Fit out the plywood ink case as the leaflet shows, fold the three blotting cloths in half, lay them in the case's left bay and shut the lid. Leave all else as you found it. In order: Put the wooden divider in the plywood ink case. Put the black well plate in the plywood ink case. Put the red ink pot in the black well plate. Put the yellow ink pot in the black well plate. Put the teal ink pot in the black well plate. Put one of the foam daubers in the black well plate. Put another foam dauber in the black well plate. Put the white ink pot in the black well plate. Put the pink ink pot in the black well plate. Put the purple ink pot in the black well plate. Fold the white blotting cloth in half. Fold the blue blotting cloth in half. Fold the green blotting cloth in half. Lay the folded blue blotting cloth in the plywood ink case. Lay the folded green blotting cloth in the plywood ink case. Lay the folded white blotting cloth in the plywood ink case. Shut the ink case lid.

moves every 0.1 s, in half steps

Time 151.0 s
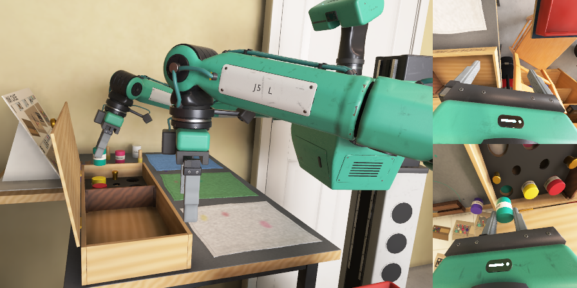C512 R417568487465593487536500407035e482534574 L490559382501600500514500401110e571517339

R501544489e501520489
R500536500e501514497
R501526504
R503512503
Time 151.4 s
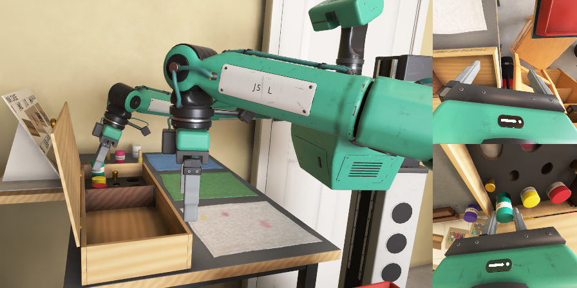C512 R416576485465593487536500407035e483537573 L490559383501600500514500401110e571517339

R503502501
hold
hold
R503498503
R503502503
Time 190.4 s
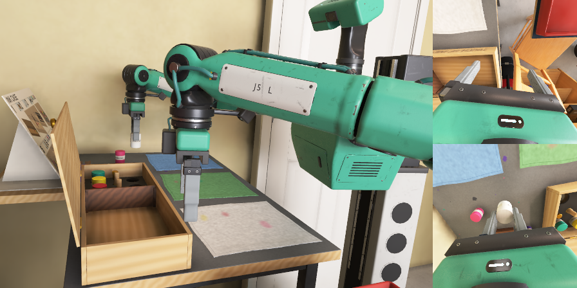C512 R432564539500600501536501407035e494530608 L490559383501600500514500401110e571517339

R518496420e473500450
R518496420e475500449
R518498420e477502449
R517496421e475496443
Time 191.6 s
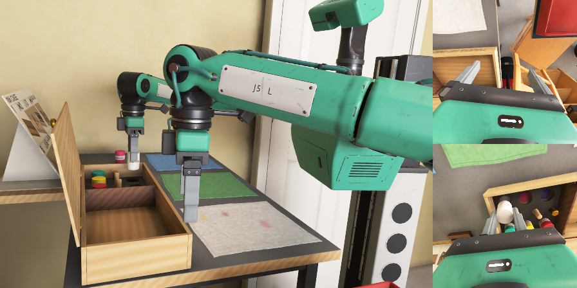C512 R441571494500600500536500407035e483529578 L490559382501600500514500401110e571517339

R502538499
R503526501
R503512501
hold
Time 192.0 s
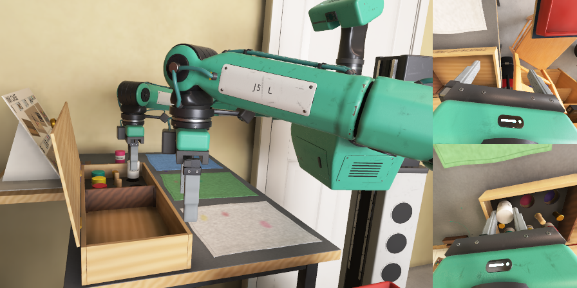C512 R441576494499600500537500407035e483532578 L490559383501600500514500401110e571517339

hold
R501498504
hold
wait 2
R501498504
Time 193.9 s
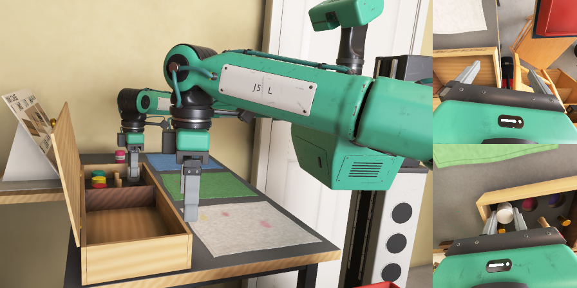C512 R441582495499600500537500407035e483535578 L490559383501600500514500401110e571517339

R503510501
R503510501
R501508504
hold
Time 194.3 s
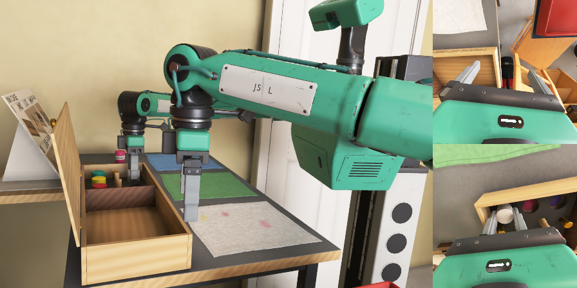C512 R441583495499600500537500407035e483536578 L490559383501600500514500401110e571517339

R501498502
hold
R503498501
hold
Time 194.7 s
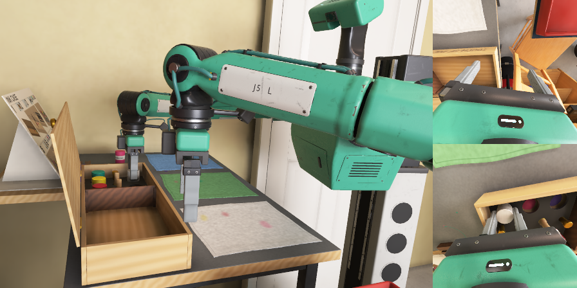C512 R441583494499600500537500407035e483536578 L490559383501600500514500401110e571517339

hold
hold
R501498504500500500510
R501498504500500500506
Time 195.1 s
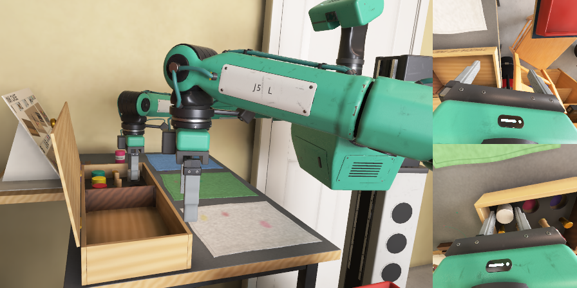C512 R441583495499600500537500407044e483536578 L490559383501600500514500401110e571517339

hold
hold
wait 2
R503486501
R503470501
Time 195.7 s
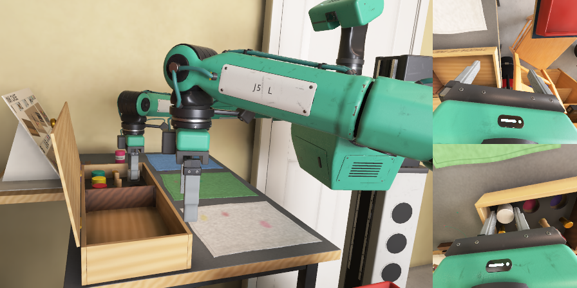C512 R441583495500600500537500407041e483536578 L490559383501600500514500401110e571517339

R502450499
R501440502
R497440511
R492448526500500500503
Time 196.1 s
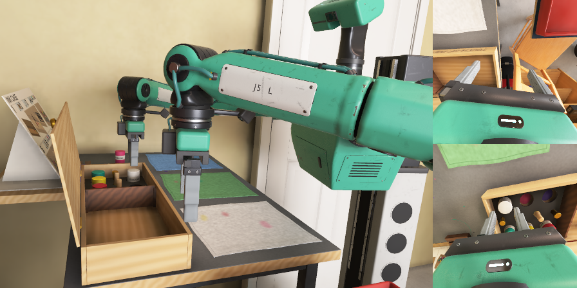C512 R441572495499600500537500407041e483531578 L490559382501600500514500401110e571517339

R484464547
R477484566500502500503
R472496576e509494541
R470500577e512492542
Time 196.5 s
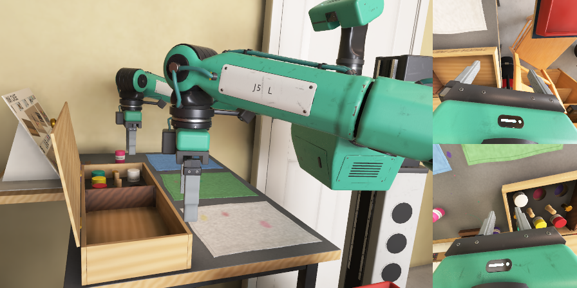C512 R436567507499600500536500407045e485529586 L490559383501600500514500401110e570517339

R470498577
R472498576500500500503
R473500578
R470498577
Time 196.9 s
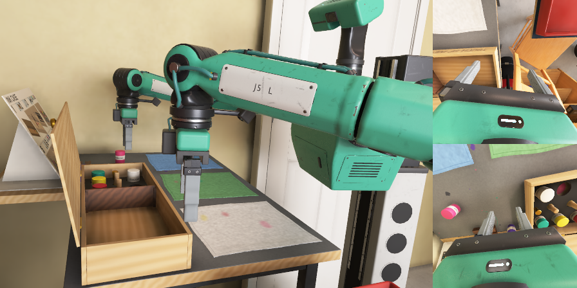C512 R429567523499600500536500407048e488528595 L490559383501600500514500401110e571517339

R470498577
R472498576502500499504
R473498578
R472498576e512490525
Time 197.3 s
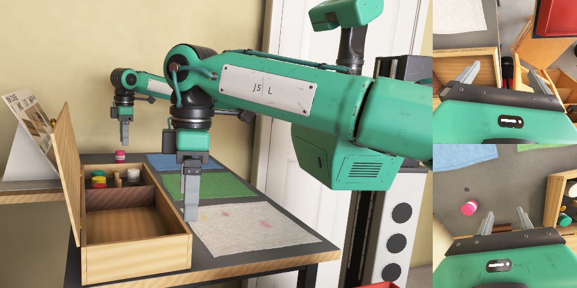C512 R423567539500600501536501407052e490528601 L490559383501600500514500401110e571517339

R470498577e511490522
R471498574500500500504
R471504574
R475510571
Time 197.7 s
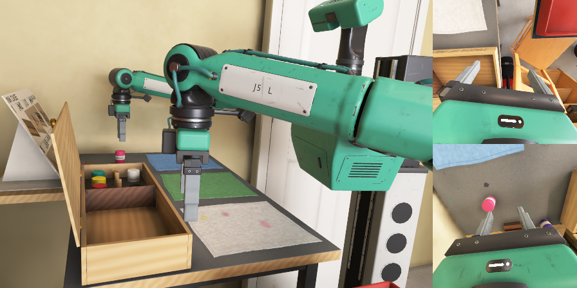C512 R416568554500600500536500407056e493527606 L490559383501600500514500401110e571517339

R481518557
R488526540
R492526526
R495520516
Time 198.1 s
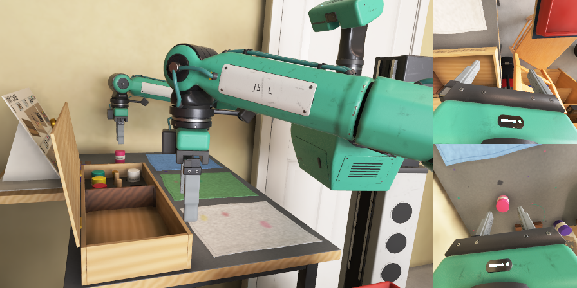C512 R412573564500600500536500407056e494529608 L490559383501600500514500401110e571517339

hold
R501502504
R503498501
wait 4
R504498499
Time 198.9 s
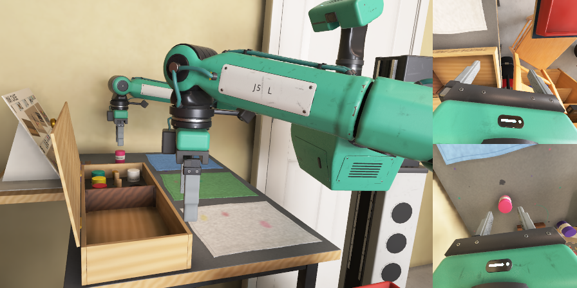C512 R412574565500600501536501407056e494530608 L490559383501600500514500401110e571517339

hold
R502498499
hold
hold
R503504501
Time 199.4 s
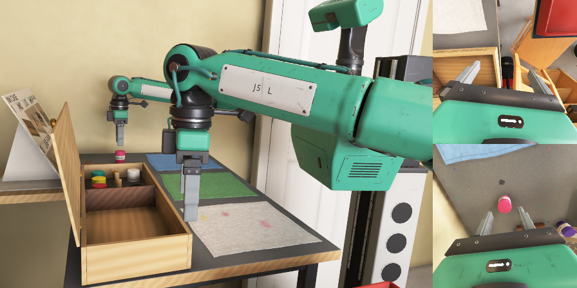C512 R412574564500600501536501407056e494530608 L490559383501600500514500401110e571517339

R503510501
R503520501498502501500
R501526502
R501530502
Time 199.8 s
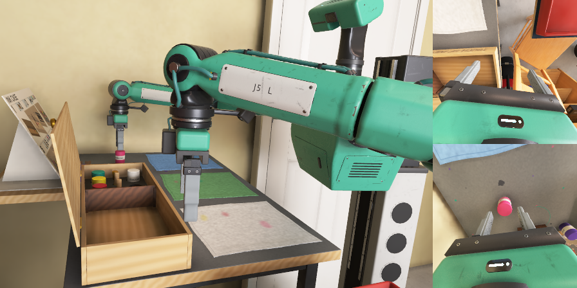C512 R412579564500600500535500406056e494532609 L490559383501600500514500401110e571517339

R503532501
R503530501
R503522501e499504496
R503516501
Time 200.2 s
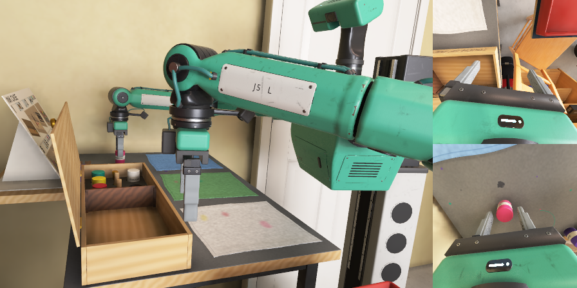C512 R412585564500600500535500406056e495534609 L490559383501600500514500401110e571517339

R501510502
hold
R503500501
hold
hold
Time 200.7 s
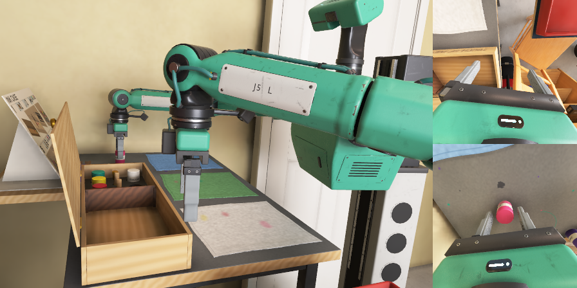C512 R412586564500600500535500406056e495535609 L490559383501600500514500401110e571517339

R503498501500500500474
hold
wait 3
R502498499500500500494
hold
